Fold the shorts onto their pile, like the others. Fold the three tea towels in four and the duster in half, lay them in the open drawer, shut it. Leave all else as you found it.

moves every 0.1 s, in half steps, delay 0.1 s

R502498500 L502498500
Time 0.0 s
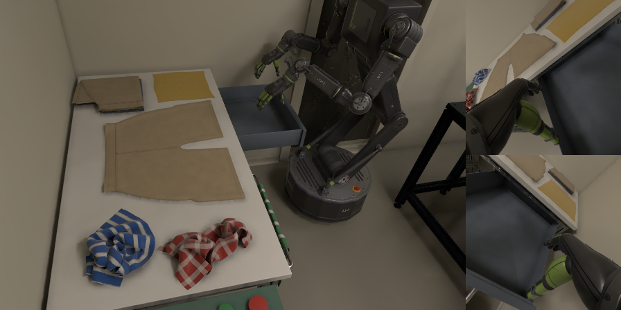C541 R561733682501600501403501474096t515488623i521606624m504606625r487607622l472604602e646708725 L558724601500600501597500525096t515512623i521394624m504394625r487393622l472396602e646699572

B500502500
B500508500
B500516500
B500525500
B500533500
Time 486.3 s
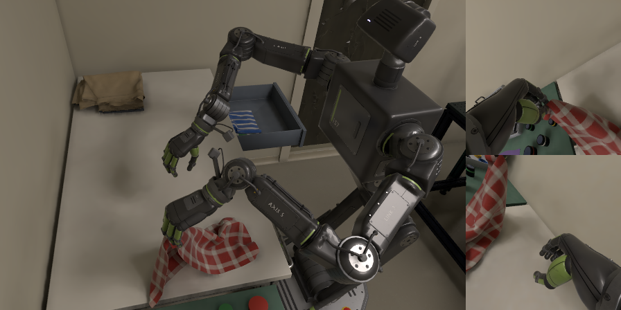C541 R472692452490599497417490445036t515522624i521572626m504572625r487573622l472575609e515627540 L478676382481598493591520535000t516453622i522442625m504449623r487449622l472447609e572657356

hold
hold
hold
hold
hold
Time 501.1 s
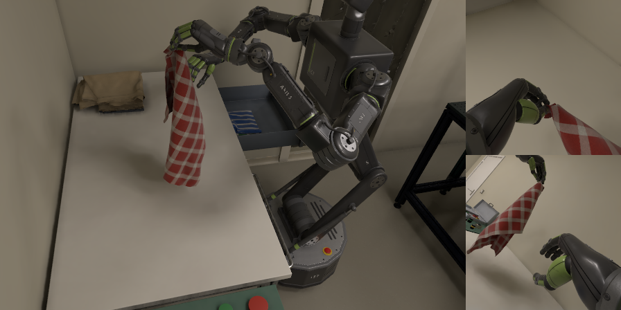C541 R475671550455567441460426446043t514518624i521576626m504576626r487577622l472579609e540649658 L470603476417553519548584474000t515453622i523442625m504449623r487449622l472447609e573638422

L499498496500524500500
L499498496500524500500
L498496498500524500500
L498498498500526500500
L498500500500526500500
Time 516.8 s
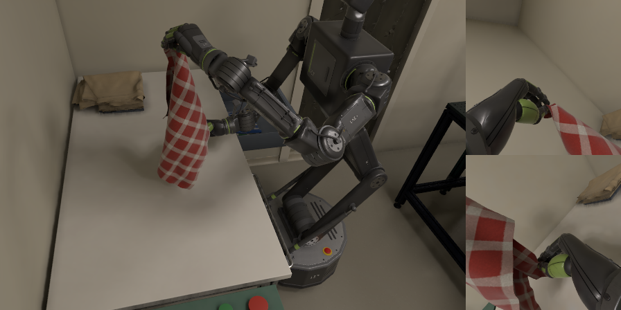C541 R474696493445517418417501556000t514543624i520553626m504551625r487547622l472549609e548704586 L469602476435553555531584456000t515453622i523443625m504449623r487449622l472447609e566640427

hold
hold
hold
hold
hold
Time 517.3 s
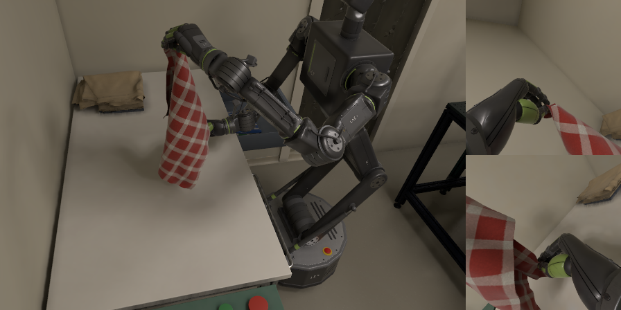C541 R474696493445517418417501556000t514543624i520553626m504551625r487547622l472549609e548704586 L469602476435553555531584456000t515453622i523443625m504449623r487449622l472447609e566640427

hold
hold
hold
R502498498500494502500 L513496508500502502500
R501498492499490506500 L526496514
R502498486501486510500 L540498520500504500500
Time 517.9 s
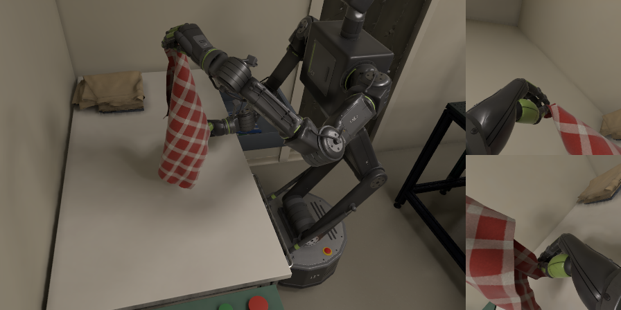C541 R474696492447516417416500554000t514543624i520553626m504551625r487547622l472549609e547704587 L470602476435552555530584456000t515453622i523443625m504449623r487449622l472447609e568641426

R502496484500480512500 L549498523500506500500
R502494486498478514500 L553496524500508500500
R500494488500480514500 L553498524500508500500
R499494492502480512500e477486517 L551498524500508500500e529500482
R501492494502482512500e477486519 L551496524500506500500e529498482
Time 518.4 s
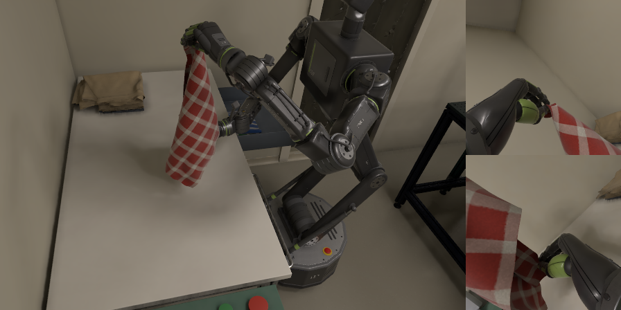C541 R475696488459511409409490540000t514544624i520553626m504551625r487547622l472549609e545702590 L482602481438552559528584454000t515453622i523443625m504449623r487449622l472447609e573643422

R500490498502484514500 L553496524500506500500
R500488498504484515500 L553498524500508500500
R498484500504484515500 L553498522500508500500
R498482502504486515500 L554498520500508500500
R495478505505490519500e497496508 L554498518500508498500
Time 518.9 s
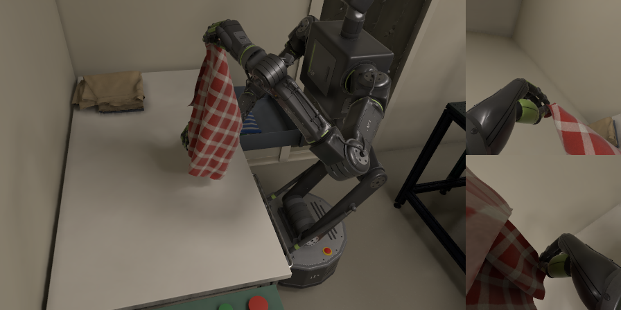C541 R475693486473510404406477524000t514544624i519554626m504551625r487547622l472549609e540699595 L496602487441552562525585453000t515453622i523443625m504449623r487449622l472447609e581643418

R492474511505492521500e508504501 L554498516498508500500
R491470517505494523500e512508502 L557498514498508500500
R489466521505494523500e512508502 L555498514500508500500
R489468521503496519500e505504505 L545496513500506500500
R491478517502498512500e499500506 L531496509500504500500
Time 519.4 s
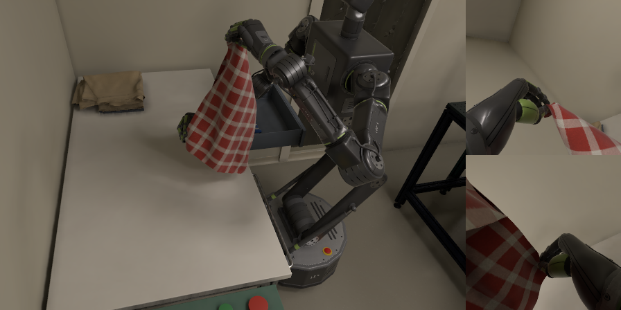C541 R472686489479510403410458515000t514543624i519554626m504551625r487547622l472549609e541700596 L511602491446552566522584451000t515453622i523443625m504449623r487449622l472447609e590644415

R496488512501498506500e497498504 L516498504
Re500498500 L506498503500502500500
R502496502
hold
hold
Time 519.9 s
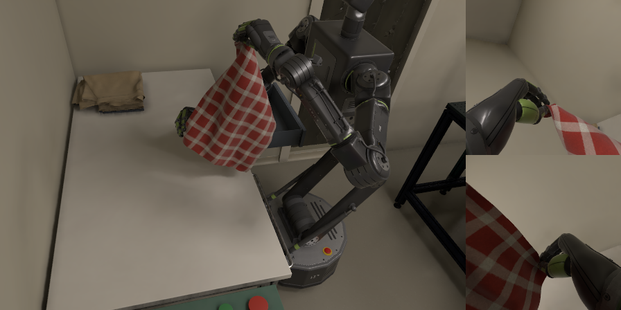C541 R471684491480510403413453513000t514543624i519554626m504552625r487547622l472549609e541700597 L515602491447552567521584451000t515453622i523443625m504449623r487449622l472447609e592644414

hold
R502496502 L501496506
R502494502
hold
L501498504
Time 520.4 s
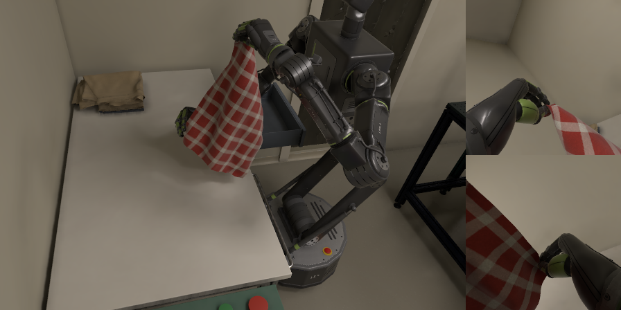C541 R471683490480510403413453513000t514543624i519554626m504552625r487547622l472549609e541700597 L515602492448552567521584451000t515453622i523443625m504449623r487449622l472447609e592644414

hold
hold
hold
hold
hold
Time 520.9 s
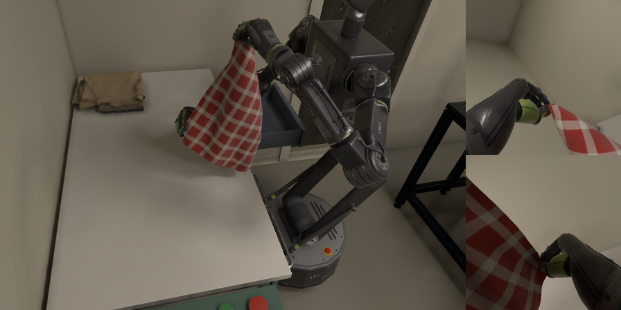C541 R471683490480510403413453513000t514543624i519554626m504552625r487547622l472549609e541700597 L515602492448552567521584451000t515453622i523443625m504449623r487449622l472447609e592644414

hold
hold
hold
hold
hold
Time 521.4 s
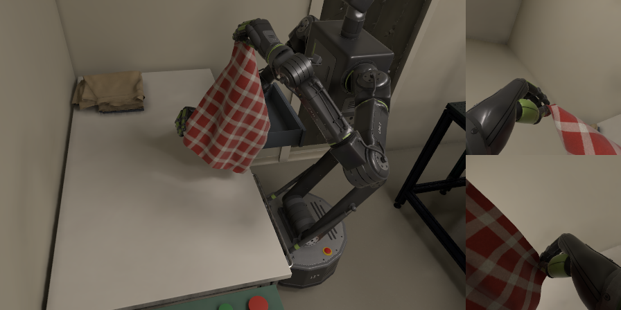C541 R471683490480510403413453513000t514543624i519554626m504552625r487547622l472549609e541700597 L515602492448552567521584451000t515453622i523443625m504449623r487449622l472447609e592644414

hold
hold
hold
hold
hold
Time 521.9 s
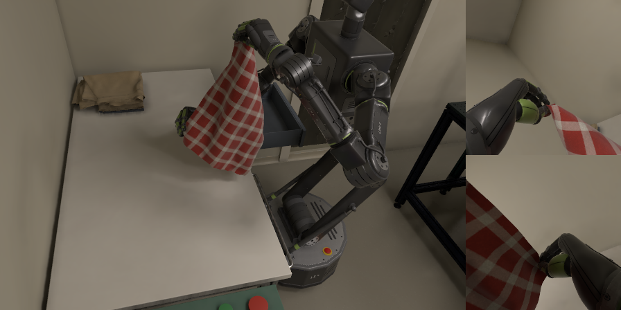C541 R471683490480510403413453513000t514543624i519554626m504552625r487547622l472549609e541700597 L515602492448552567521584451000t515453622i523443625m504449623r487449622l472447609e592644414

hold
hold
hold
hold
hold
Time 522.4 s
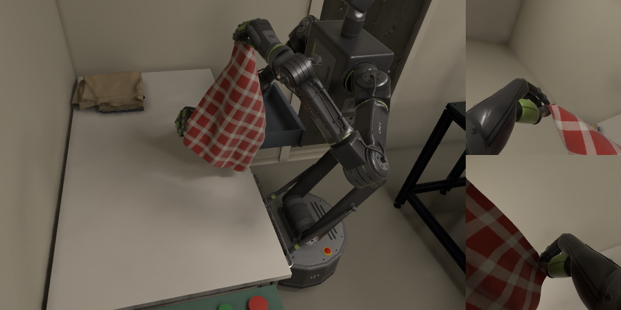C541 R471683490480510403413453513000t514543624i519554626m504552625r487547622l472549609e541700597 L515602492448552567521584451000t515453622i523443625m504449623r487449622l472447609e592644414

hold
hold
hold
hold
hold
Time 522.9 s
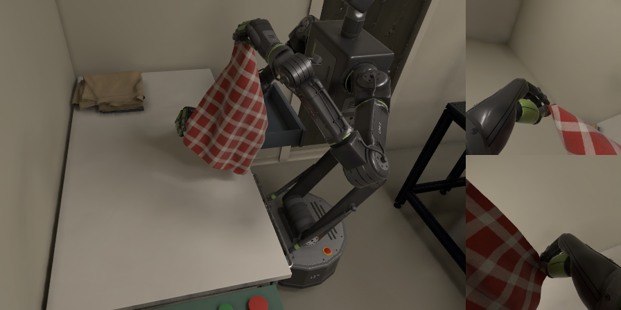C541 R471683490480510403413453513000t514543624i519554626m504552625r487547622l472549609e541700597 L515602492448552567521584451000t515453622i523443625m504449623r487449622l472447609e592644414

hold
hold
hold
hold
hold
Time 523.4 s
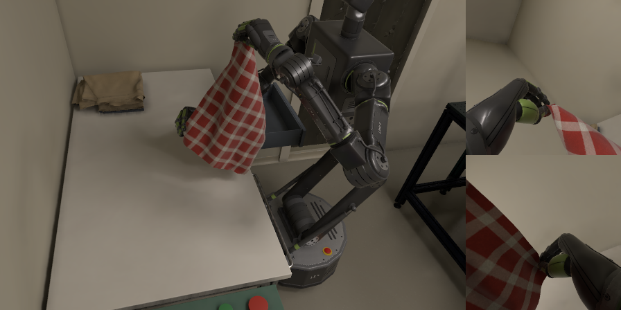C541 R471683490480510403413453513000t514543624i519554626m504552625r487547622l472549609e541700597 L515602492448552567521584451000t515453622i523443625m504449623r487449622l472447609e592644414

hold
hold
hold
hold
hold
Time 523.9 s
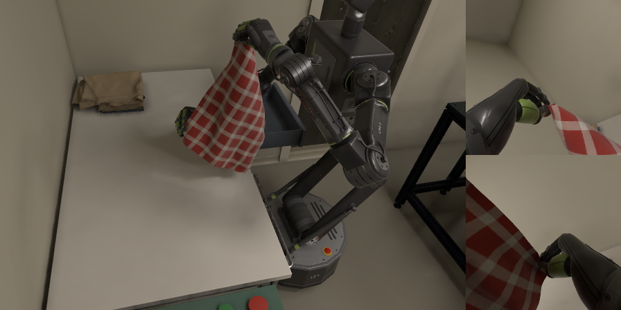C541 R471683490480510403413453513000t514543624i519554626m504552625r487547622l472549609e541700597 L515602492448552567521584451000t515453622i523443625m504449623r487449622l472447609e592644414

hold
hold
hold
hold
hold
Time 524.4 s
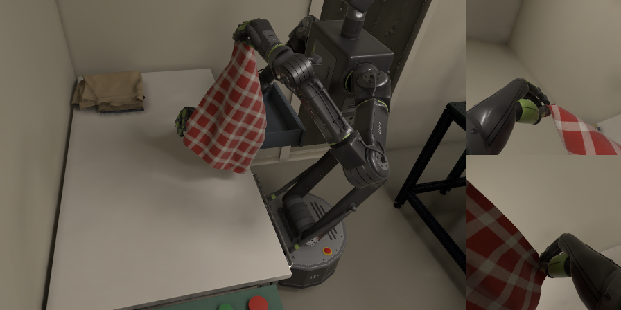C541 R471683490480510403413453513000t514543624i519554626m504552625r487547622l472549609e541700597 L515602492448552567521584451000t515453622i523443625m504449623r487449622l472447609e592644414

hold
hold
hold
hold
hold
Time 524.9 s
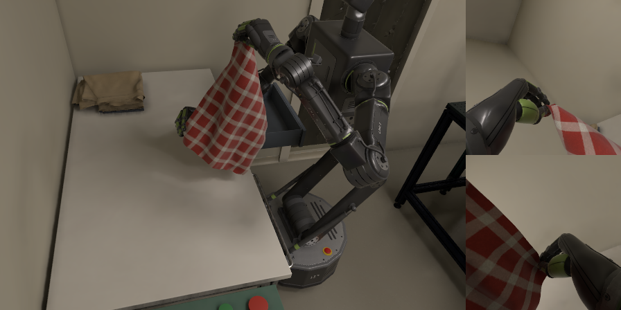C541 R471683490480510403413453513000t514543624i519554626m504552625r487547622l472549609e541700597 L515602492448552567521584451000t515453622i523443625m504449623r487449622l472447609e592644414

hold
hold
hold
hold
hold
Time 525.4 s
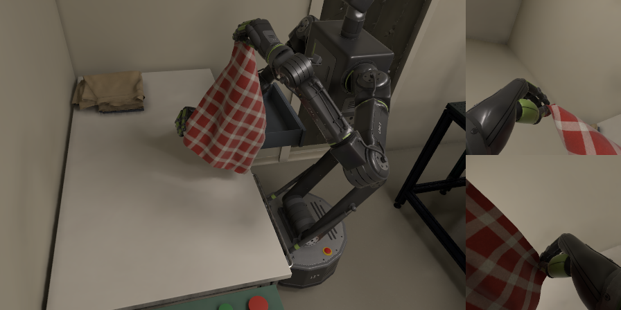C541 R471683490480510403413453513000t514543624i519554626m504552625r487547622l472549609e541700597 L515602492448552567521584451000t515453622i523443625m504449623r487449622l472447609e592644414

hold
hold
R496490516503506505500e499500506 L504498501
R490480529507510507500e495496518 L505498495
R484472542512514512500 L505500491500498500500
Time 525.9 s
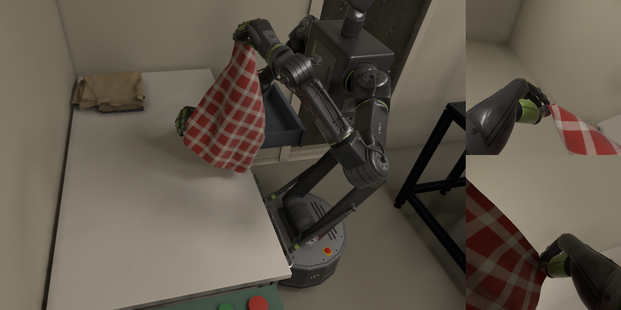C541 R470683491478511403414451514000t514543624i519554626m504552625r487547622l472549609e541700598 L515602491448552567521584451000t515453622i523443625m504449623r487449622l472447609e592644414

R480464552516518514500 L506504489
R480462556518520517500 L506508487498498498500
R484464554518520517500 L506510485
R486466555516520516500e480472541 L508510485500498500500
R486466555516520516500 L506512485
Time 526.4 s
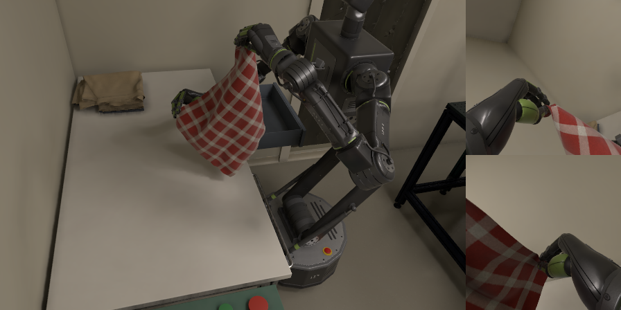C541 R464674505460521411424438519000t514543624i519554626m504552625r487547622l472549609e535693610 L516604487447553566522584450000t515453622i523443625m504449623r487449622l472447609e596645413

R488466553518520515500 L506514487500498500500
R488464553518520515500 L506516487498498498500
R490464553523514509500 L502516484497500495500e517496496
R490464553530508504500 L499520482495500491500e510494498
R494466552532506501500 L494524483494500487500
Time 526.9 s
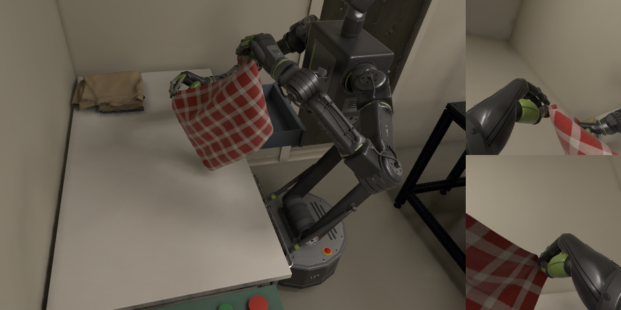C541 R460666520442530424436425519000t514543624i519554626m504552625r487547622l472549609e530685621 L517609482447554565524583450000t515453622i523443625m504449623r487449622l472447609e601647412

R500468555533506497500 L487528480492500487500
R504466553533504497500 L483532477492502487500
R509466552533504497500 L481536477494502487500
R511468552535506497500 L479540479494500487500
R513468550535506499500e496424540 L479542481492500489500
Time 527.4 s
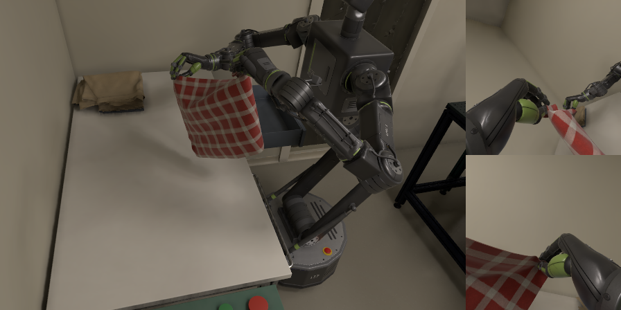C541 R460658535440552440436424498000t514543624i519554626m504552625r487547622l472549609e526665636 L514618476455564562533577445000t515453622i523443625m504449623r487449622l472447609e601647412

R516470545533506497500e499432534 L478542483490498488500
R520470543529506492500 L478542485490494486500
R526472542528508488500 L480546487488490486500
R532474541527512484500 L479550489484486487500
R541474540527514482500 L477552489484484487500
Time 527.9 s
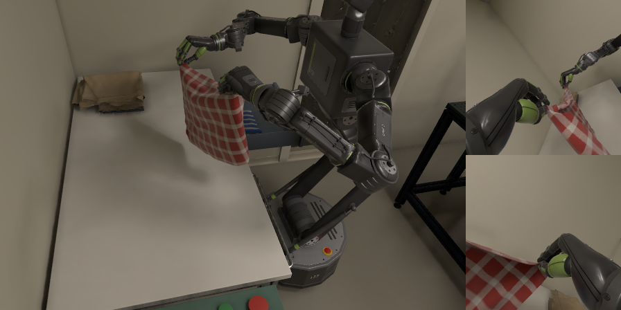C541 R464650548440570462431431481000t514543624i519554626m504552625r487547622l472549609e526648645 L507631470461575554545567440000t515452622i523443625m504449623r487449622l472447609e598648413

R545476539525514481500 L477554491484484487500e496492499
R540482530520512485500 L481546493487486490500e496492499
R531488523516508490500 L486532496491490495500
R518492513 L494516499494496497500
R505496505502502498500
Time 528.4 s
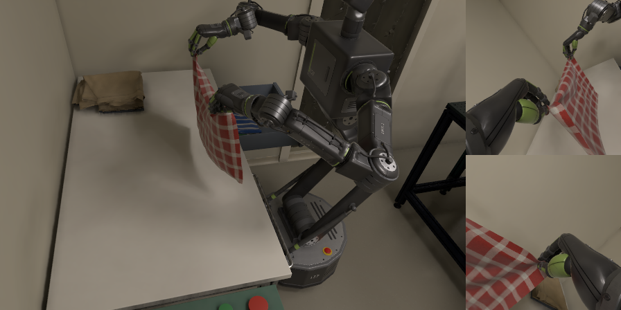C541 R475646558448584484419446476000t514543624i519554626m504552625r487547622l472549609e525639645 L501645467463584539558554439000t515452621i523443625m504449623r487449622l472447609e598647413

hold
hold
hold
hold
R502498500 L502498500
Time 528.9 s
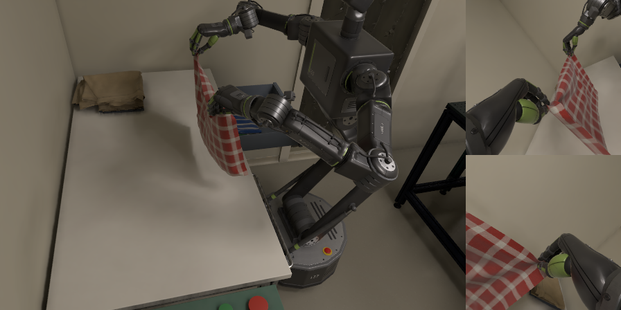C541 R475646558449585486419447477000t514543624i519554626m504552625r487547622l472549609e524639645 L501646467464585538559553439000t515452621i523443625m504449623r487449622l472447609e597647413

hold
R502498500
L502498500
hold
hold
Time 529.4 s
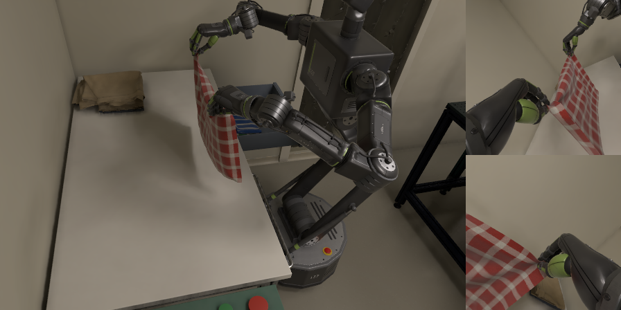C541 R475646558449585486419447477000t514543624i519554626m504552625r487547622l472549609e524639645 L501646467464585538559553439000t515452621i523443625m504449623r487449622l472447609e597647413

hold
hold
hold
hold
hold
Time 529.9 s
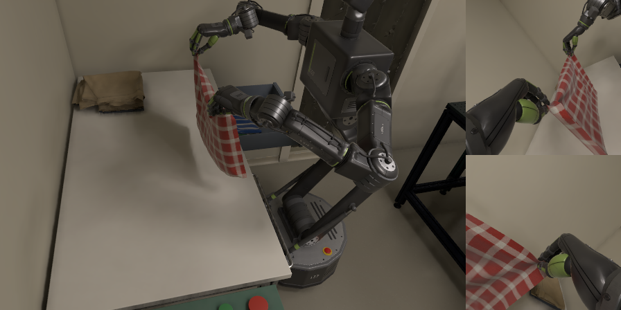C541 R475646558449585486419447477000t514543624i519554626m504552625r487547622l472549609e524639645 L501646467464585538559553439000t515452621i523443625m504449623r487449622l472447609e597647413

hold
hold
hold
hold
hold
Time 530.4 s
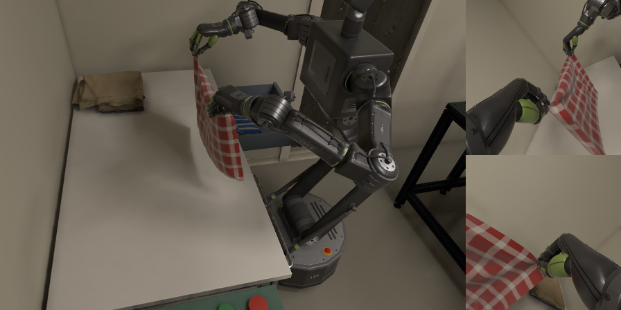C541 R475646558449585486419447477000t514543624i519554626m504552625r487547622l472549609e524639645 L501646467464585538559553439000t515452621i523443625m504449623r487449622l472447609e597647413

hold
hold
hold
hold
hold
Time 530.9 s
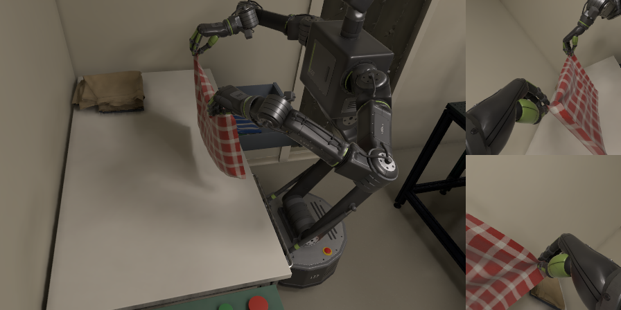C541 R475646558449585486419447477000t514543624i519554626m504552625r487547622l472549609e524639645 L501646467464585538559553439000t515452621i523443625m504449623r487449622l472447609e597647413

hold
hold
hold
hold
hold
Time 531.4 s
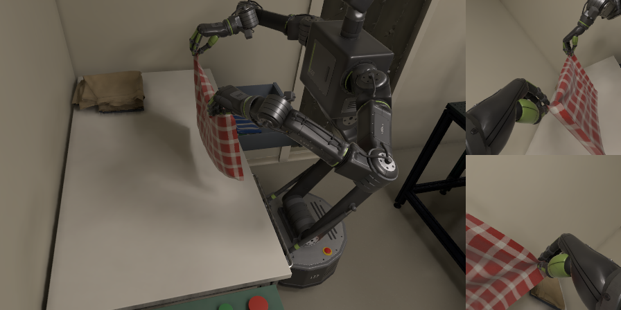C541 R475646558449585486419447477000t514543624i519554626m504552625r487547622l472549609e524639645 L501646467464585538559553439000t515452621i523443625m504449623r487449622l472447609e597647413

hold
hold
hold
hold
hold
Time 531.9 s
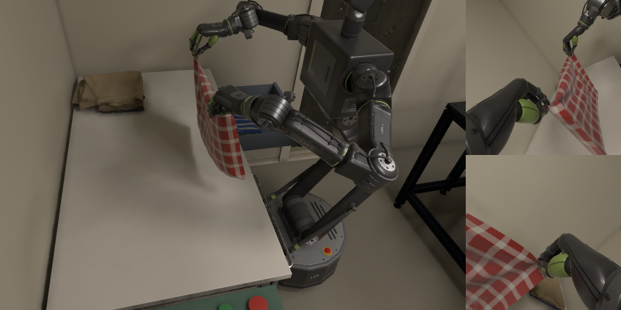C541 R475646558449585486419447477000t514543624i519554626m504552625r487547622l472549609e524639645 L501646467464585538559553439000t515452621i523443625m504449623r487449622l472447609e597647413

hold
R516500504501500496500 L516500504498498500500
R529502508501500492500 L531504509498498498500
R540506514504500486500 L545510513496496497500
R548512517505500482500 L550516515495496495500
R546518515505500482500e507486507 L548522515495496495500
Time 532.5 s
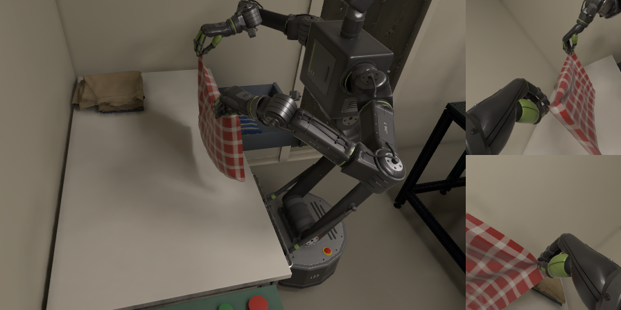C541 R480647559454588487416452476000t514543624i519554626m504552625r487547622l472549609e525638646 L506647468464586536561551439000t515452621i523443625m504449623r487449622l472447609e603645412

R539524512505500482500e505490505 L541528512495496495500
R533532511505500481500 L537536511497498495500
R529542510505500482500 L531542511497500495500
R519548507504500486500 L519546507497502495500
R508546503503500490500 L508546503
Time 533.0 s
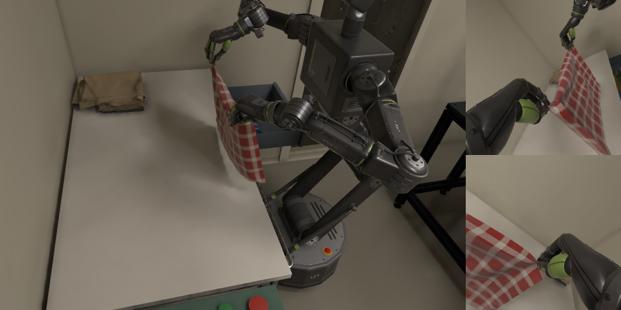C541 R491656562469595490409468474000t514543624i519554626m504552625r487547622l472549609e527637648 L517657471467589531565546439000t515452621i523443625m504449623r487449622l472447609e614643410

R494538499 L494538499498500498500
R486526496500500498500 L488526496
R490512499 L492512497
L498502500
hold
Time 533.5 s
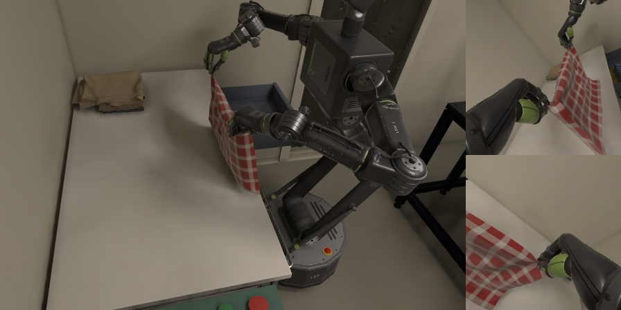C541 R490665562474596492407473474000t514544624i519554626m504552625r487547622l472549609e527641648 L516666471469590531565544438000t515452621i523443625m504449623r487449622l472447609e614645411

hold
hold
R502498500
hold
B502500500
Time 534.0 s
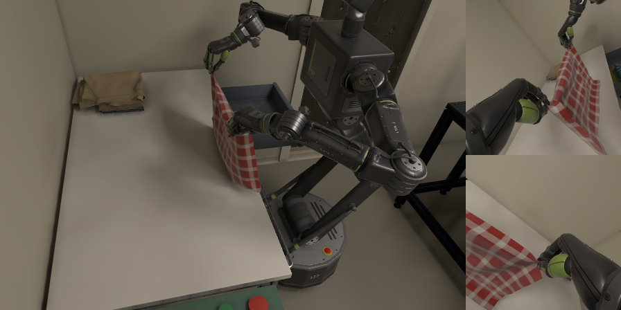C541 R490665562474596492408472474000t514544624i519554626m504552625r487547622l472549609e527641648 L516666471469590530565544438000t515452621i523443625m504449623r487449622l472447609e614645411

B511500500
B523501500
L494502499500500500500 B532502500
L488504496 B533502500
B526501500
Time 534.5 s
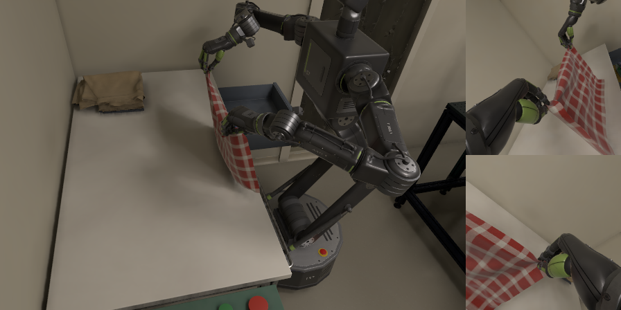C541 R483664560473596492408472474000t514544624i519554626m504552625r487547622l472549609e519641645 L509665469468590530565544438000t515452621i523443625m504449623r487449622l472447609e606646408

B512500500
hold
hold
hold
hold
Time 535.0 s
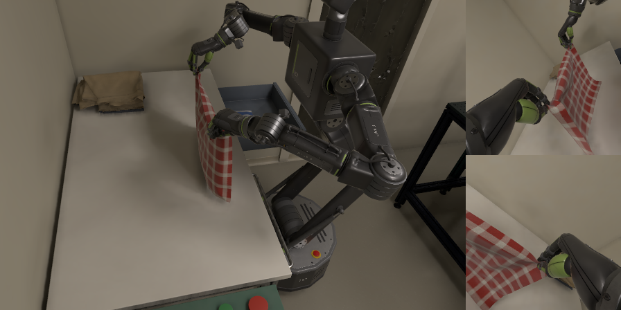C541 R477664558473596492408472474000t514544624i519554626m504552625r487547622l472549609e513641644 L503665467468590530565544438000t515452621i523443625m504449623r487449622l472447609e600645406

hold
hold
hold
hold
hold
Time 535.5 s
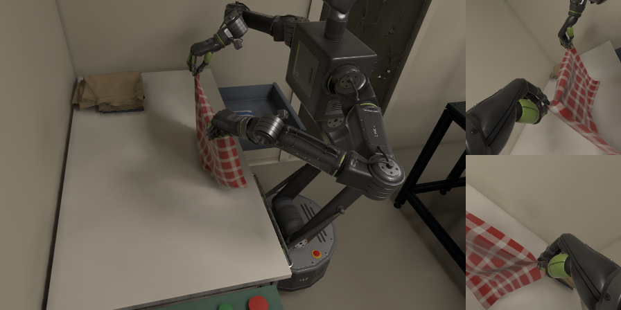C541 R475665557474596492407473474000t514544624i519554626m504552625r487547622l472549609e512641643 L501666466468590531565544438000t515452621i523443625m504449623r487449622l472447609e599645406

hold
hold
hold
hold
hold
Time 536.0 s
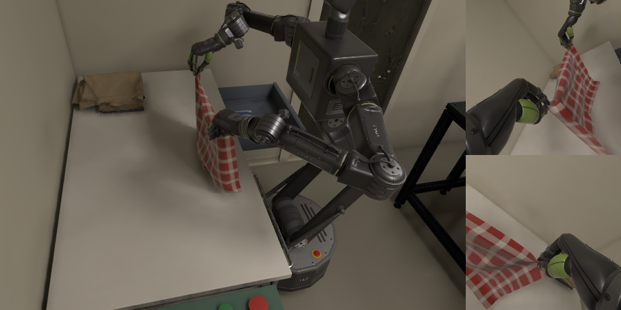C541 R476665557474596492407473474000t514544624i519554626m504552625r487547622l472549609e513641643 L502666466468590530565544438000t515452621i523443625m504449623r487449622l472447609e599645406

hold
hold
hold
hold
hold
